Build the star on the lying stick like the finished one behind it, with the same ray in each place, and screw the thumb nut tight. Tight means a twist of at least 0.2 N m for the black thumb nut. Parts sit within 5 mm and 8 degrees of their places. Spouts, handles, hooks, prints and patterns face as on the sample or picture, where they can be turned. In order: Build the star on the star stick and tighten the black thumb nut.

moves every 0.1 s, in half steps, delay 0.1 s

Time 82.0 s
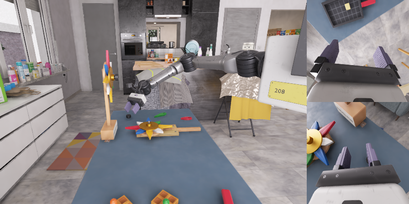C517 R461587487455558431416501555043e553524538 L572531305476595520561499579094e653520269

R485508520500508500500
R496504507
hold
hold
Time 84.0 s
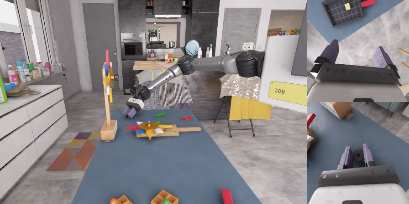C517 R457595492450557435420500560029e550527535 L572531304476595520561499579094e653520269

R531452457500486500500
R541438441500480500500
R548438429500476500500
R551446423499474499500
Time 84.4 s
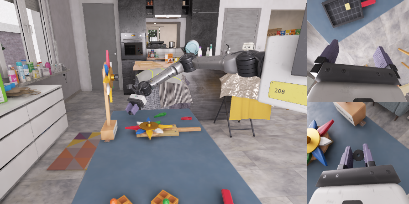C517 R465584481459558430413499550029e554523539 L572531305476595520561499579094e653520269

R555464419499472499500
R558482413500470500500
R561494411500470500500
R560504412500470500500
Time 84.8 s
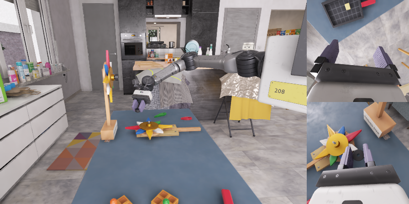C517 R478577463475558422405499530029e554522539 L572531305476595520561499579094e653520269

R554506420499472499500
R545508434499478499500
R529506458500486500500
R516504479500492500500
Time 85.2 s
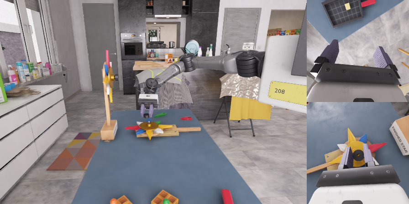C517 R489579447490558419401500512029e550525536 L572531304476595520561499579094e653520269

R506502494
hold
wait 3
R500502500
R500506500
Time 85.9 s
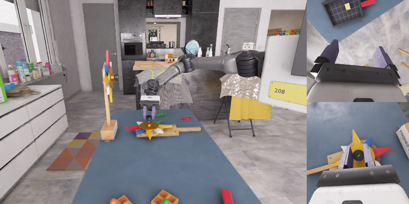C517 R490579445492558419401500510029e550525536 L572531304476595520561499579094e653520269

R500512500
R500516500
R500512500
R500508500
